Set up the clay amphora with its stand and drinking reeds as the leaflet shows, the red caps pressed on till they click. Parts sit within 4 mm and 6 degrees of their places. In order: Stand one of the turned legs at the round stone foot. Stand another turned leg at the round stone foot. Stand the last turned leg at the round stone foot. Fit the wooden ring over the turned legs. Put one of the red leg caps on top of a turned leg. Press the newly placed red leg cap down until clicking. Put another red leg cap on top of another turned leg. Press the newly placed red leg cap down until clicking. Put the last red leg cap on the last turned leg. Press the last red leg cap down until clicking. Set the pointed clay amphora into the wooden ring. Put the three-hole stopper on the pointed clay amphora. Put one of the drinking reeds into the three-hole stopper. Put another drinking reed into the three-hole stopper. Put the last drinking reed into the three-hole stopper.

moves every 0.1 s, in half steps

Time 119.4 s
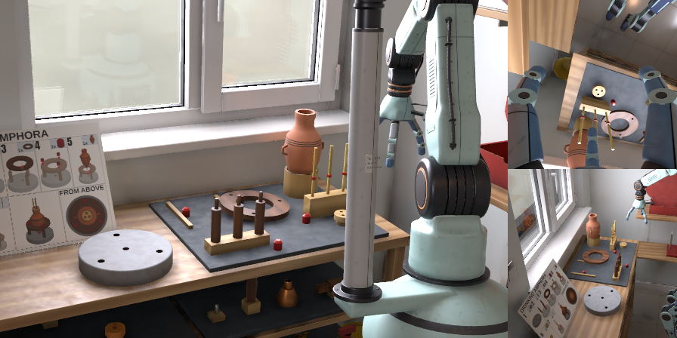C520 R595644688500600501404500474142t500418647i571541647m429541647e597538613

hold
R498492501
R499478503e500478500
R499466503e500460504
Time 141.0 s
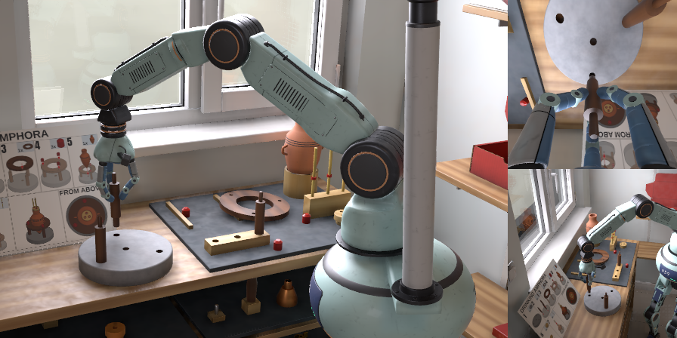C520 R425667657500600499400500505017t500485646i515508646m485509646e494568622

hold
hold
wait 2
R501512502502500503500
R503522501503500505500i473486482
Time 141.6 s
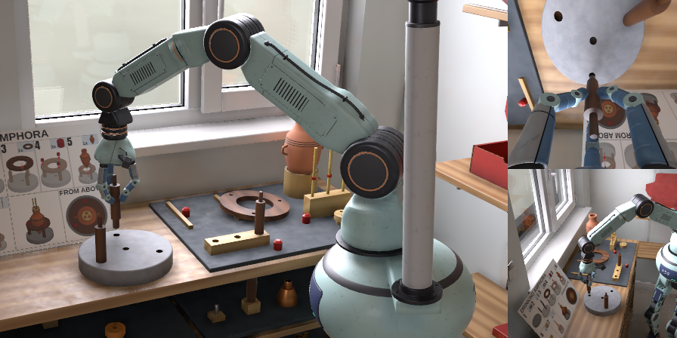C520 R425669657498600500400498505017t500485646i515508646m485509646e495567622

R503522501
R502518499501500502500
R500518500
R500518500
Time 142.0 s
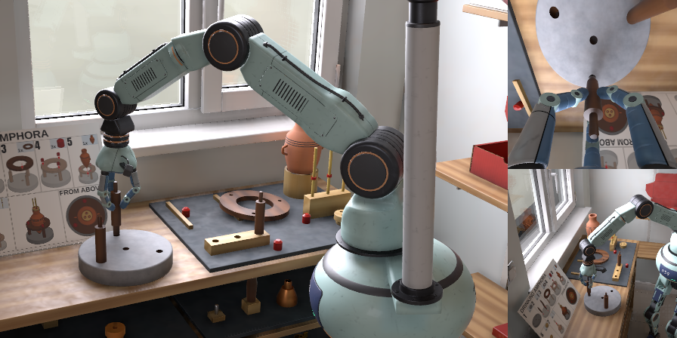C520 R425674657497600500400497505017t500485646i515508646m484509646e494568623

R500522500
R502524499
R500526500
R500522500
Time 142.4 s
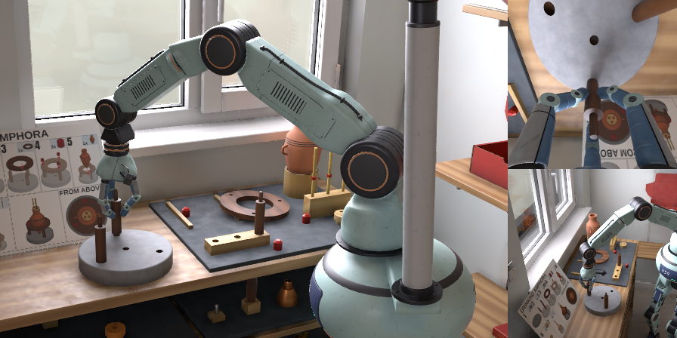C520 R425679657497600500400497505017t500485646i515508646m484509646e493571623

R500514500
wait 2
Rt500515492i479489487m519489488
Rt500505498i492496497m507496497
Rt500499500i501500500m499500500
Rt500497500i503502500m498501500
Rt500495500i504502500m496502500
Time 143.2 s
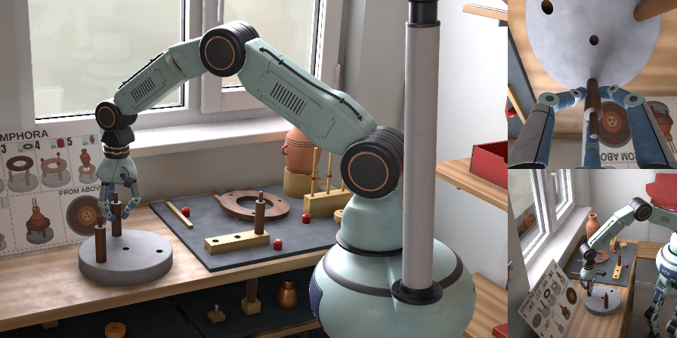C520 R425680657497600500400497505020t500483646i516509647m483510647e492571623

Rt500490500i508505500m492505500
Rm494504500
Ri504503500m497502500
hold
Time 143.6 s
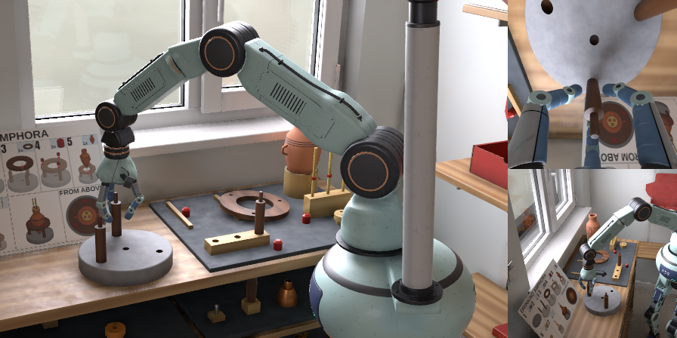C520 R425680657497600500400497505038t500473646i524513647m477514646e492572624

hold
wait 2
R500476500
R500448500
R500422500
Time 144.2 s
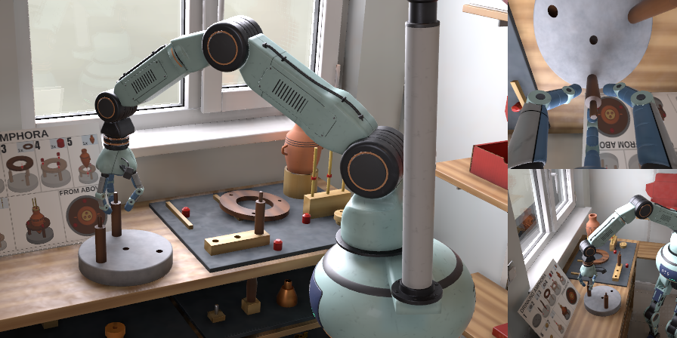C520 R425672657497600500400497505038t500473646i523514647m477514646e494569623

R507406500
R536416506
R569444510
R592466512
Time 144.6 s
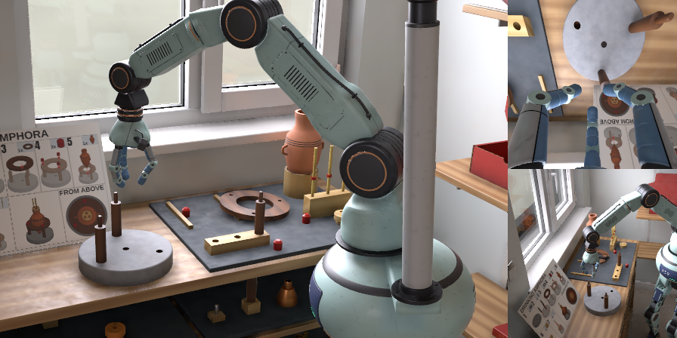C520 R436657659496600501400496505038t500473646i523514647m477514646e503556620

R602484513
R608490512500498496500
R608492512
R606492513
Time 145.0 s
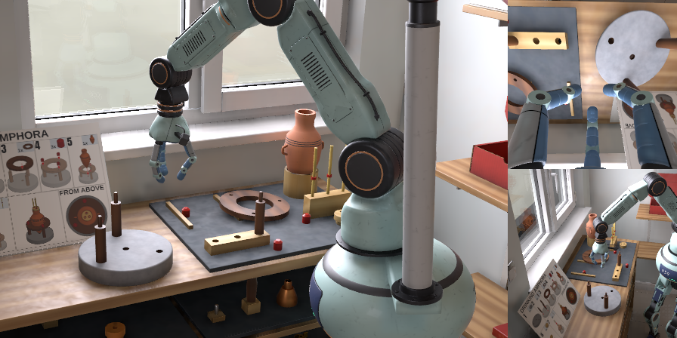C520 R459655662498600501400497504038t500473646i523514647m477514646e516544619

R607492515
R607492515
R606492513
R606492513498500497500
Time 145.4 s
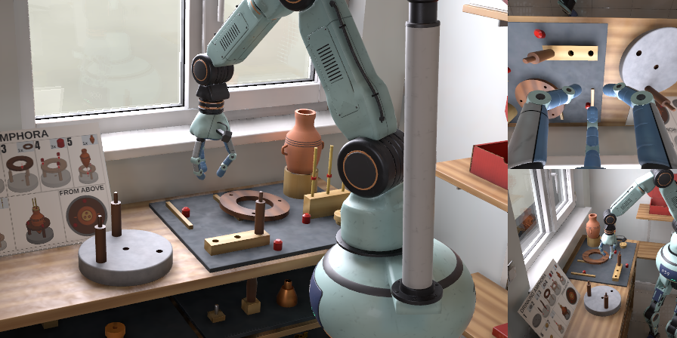C520 R483653665498600501400498504038t500473646i523514647m477514646e529536617

R604492514
R604492514
R603496512
R586518511501502497500
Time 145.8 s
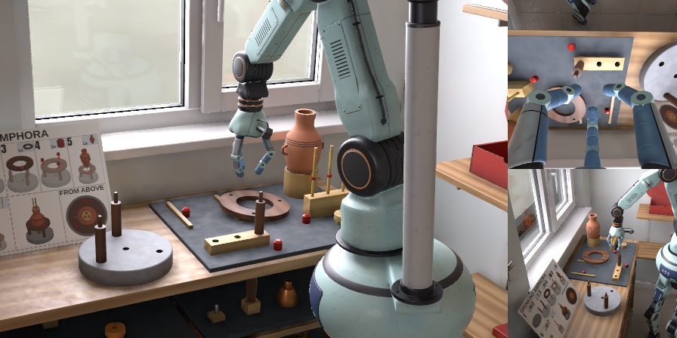C520 R506652668498600500400498505038t500473646i523514647m477514646e540531614

R566542509
R534546505
R510536501501500497500
R500520500
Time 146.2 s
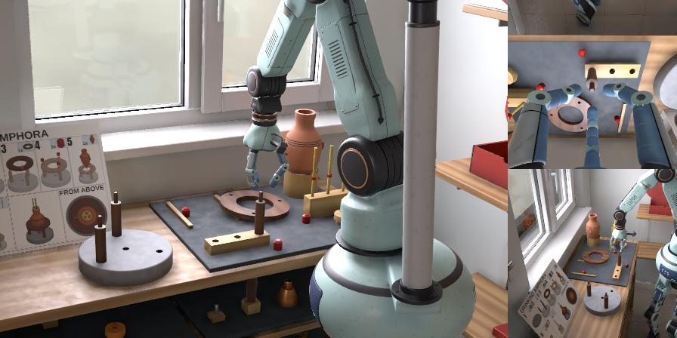C520 R512661668500600500400500505038t500473646i523514647m477514646e539532618

hold
hold
R500500500
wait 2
R501522502
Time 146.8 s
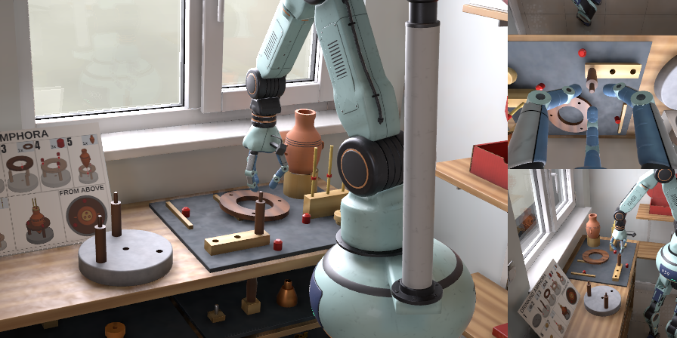C520 R512661669500600500400500505038t500473646i523514647m477514646e539533619

R501546502
R501566502
R501574502
R500562500500500500500
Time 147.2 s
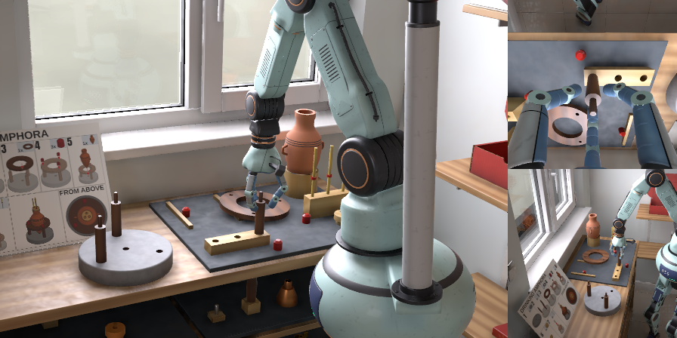C520 R512676669500600500400500505038t500473646i523514647m477514646e533539628

R499540498
R500518500
R502506499500500500500
hold
Rt500505500i495497500m505497500
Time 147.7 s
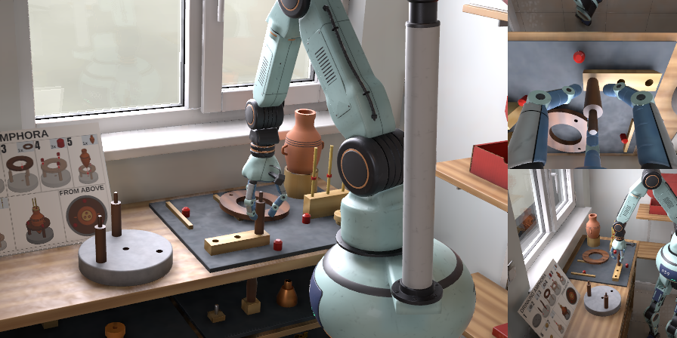C520 R512680669500600500400500505038t500473646i523514647m477514646e531542632

Rt500511500i489494500m510494500
Rt500511500i489494500m510494500
Rt500502500i497498499m502498499
Rt500507496i489493493m511494494
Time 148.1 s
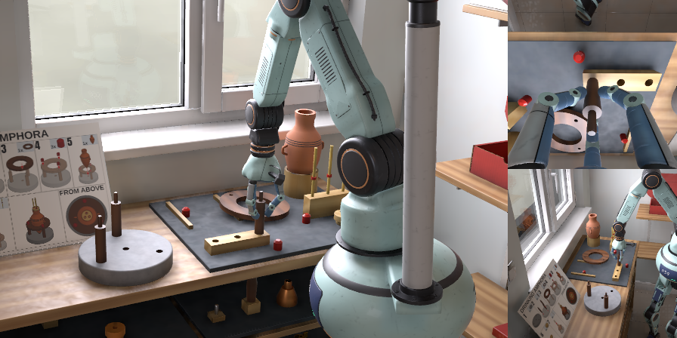C520 R512680669500600500400500505021t500481647i516509648m484509647e531542632

Rt500515492i479488486m520488487
Rt500521489i475486483m525486483
hold
Rt500519490
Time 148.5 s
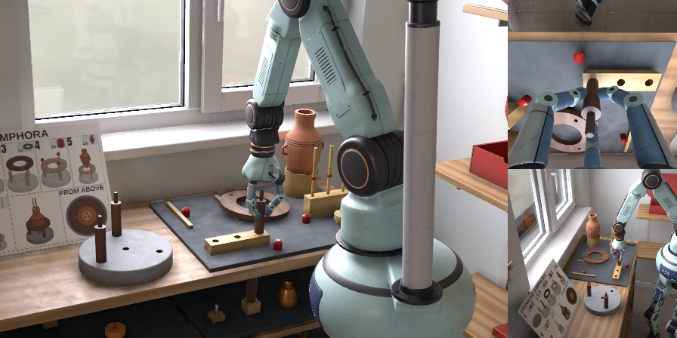C520 R512680669500600500400500505017t500483645i514508645m485509645e531542632

Rm524486484
hold
R500496500
R500478500
R497458499
R491440496
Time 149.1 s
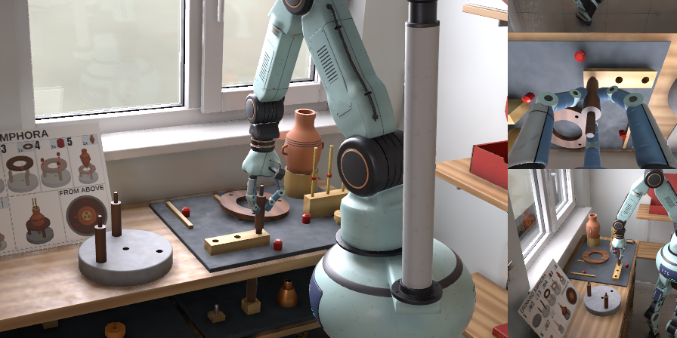C520 R512675669500600500400500505017t500483645i514508645m485509645e533539628

R480434491
R452446475
R425468461
R409482455
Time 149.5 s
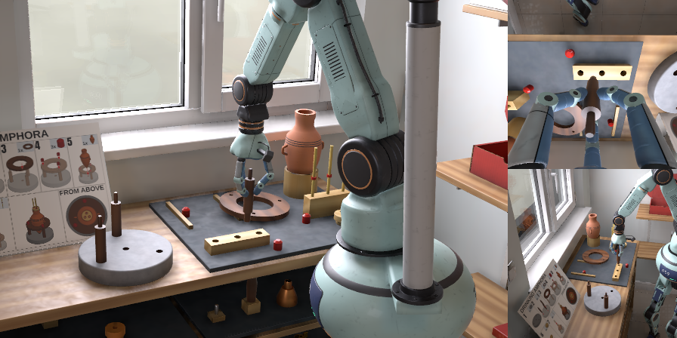C520 R502664663500600500400500505017t500483645i514508645m485509645e534535619

R406488454
R411490453
R411490453i477486485
R405490452
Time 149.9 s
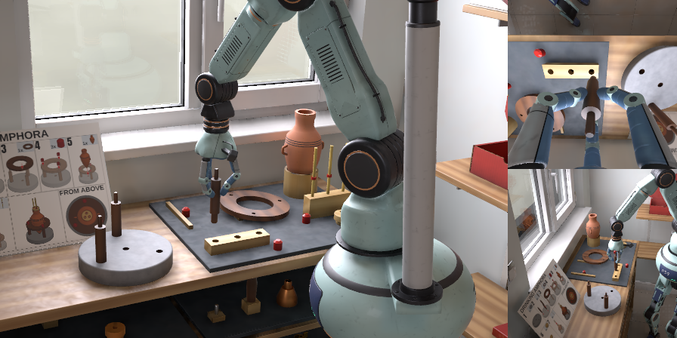C520 R485661654501600500400501505017t500483645i514508645m485509645e527536614

R405492452
R405490452
R411494453
R425514461
